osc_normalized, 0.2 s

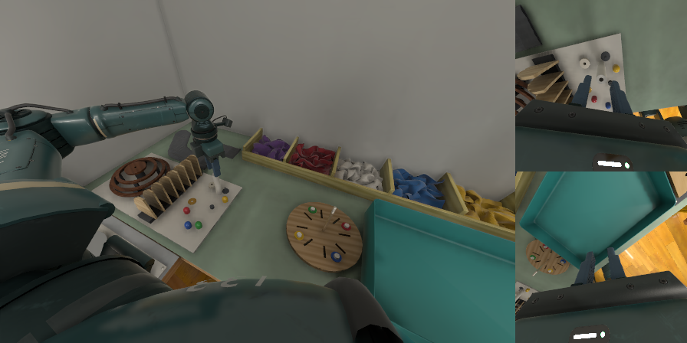R 360 -357 1101, -1 1 -100, -51 -86 0, 24. L 417 349 952, 0 0 -100, -43 -90 0, 35. Base. Head 26 43. Camera 104 36 1330, 66 32 -68, 44 -90 0

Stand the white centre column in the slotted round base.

[0.002, -0.006, -0.001, 0.000, 0.000, 0.000, 0.56, 0.001, -0.002, -0.061, 0.000, 0.000, 0.000, 0.36, 0.000, 0.000, 0.000, 0.000, 0.000]
